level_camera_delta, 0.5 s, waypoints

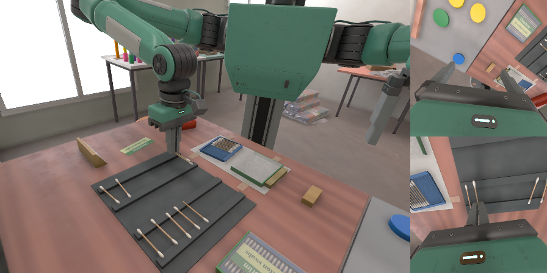R -63 297 467, -3 100 1, -65 -1 -76, 4. L 310 138 257, 0 100 0, -94 0 35, 110. Camera 351, 3 49 87, 100 -6 0

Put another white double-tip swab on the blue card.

R584510571502495501502 L500500500500500500500
